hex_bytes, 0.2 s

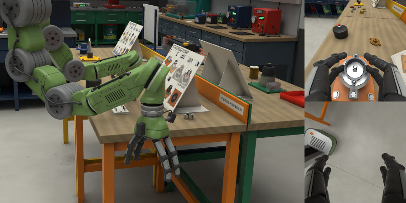R 10 483 1033, 1 100 0, 74 -1 -67, 126, tips 18 -74 147, 18 74 147, -18 74 147, -18 -74 147. L -151 498 2095, -27 56 78, 94 0 33, 40, tips 18 28 146, 18 -28 146, -18 -34 147, -18 33 147. Base. Camera 589, 1 28 96, 100 -2 0

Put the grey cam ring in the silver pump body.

8008008008008008000008008008008008008008008008008008008007F27FE808800800800AE8800800800800800800800800800800800800800800800
